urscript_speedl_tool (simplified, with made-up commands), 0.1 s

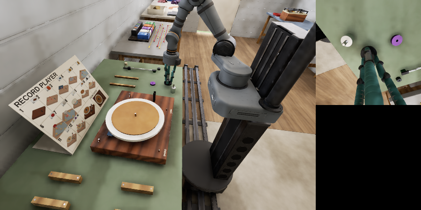R 107 603 963, 0 100 0, -97 0 -25, 29. Base. Camera 651, 4 66 75, 100 -6 0

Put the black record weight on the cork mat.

speedl(in_tool([0.146, 0.109, -0.135, 0.00, 0.00, 0.00]), a=5)
rq_move(253)
set_base([0.000, 0.000, 0.00])
